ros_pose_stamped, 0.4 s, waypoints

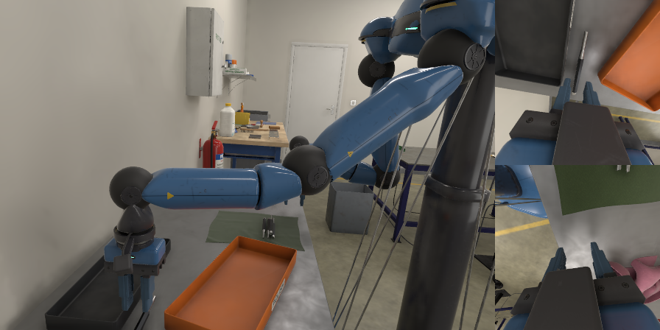R 303 -272 39, 0 0 -100, 100 -2 0, 50. L 656 398 66, 0 0 -100, -100 -1 0, 27. Base. Camera 442 892 469, 4 -97 -24, -100 -6 5
right_pose: {position: {x: 0.3025, y: -0.2721, z: 0.0394}, orientation: {x: 0.715, y: 0.699, z: -0.001, w: 0.001}}
right_gripper: {position: 0.0499}
left_pose: {position: {x: 0.6561, y: 0.3976, z: 0.0662}, orientation: {x: 0.710, y: -0.704, z: 0.001, w: 0.000}}
left_gripper: {position: 0.0270}
base: {forward: 0.0000, left: 0.0000, turn_left: 0.000}

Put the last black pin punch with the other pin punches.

right_pose: {position: {x: 0.3026, y: -0.2720, z: 0.0391}, orientation: {x: 0.715, y: 0.699, z: -0.001, w: 0.001}}
left_pose: {position: {x: 0.6563, y: 0.3973, z: 0.0152}, orientation: {x: 0.713, y: -0.701, z: 0.000, w: -0.002}}
base: {forward: -0.0001, left: 0.0002, turn_left: 0.000}
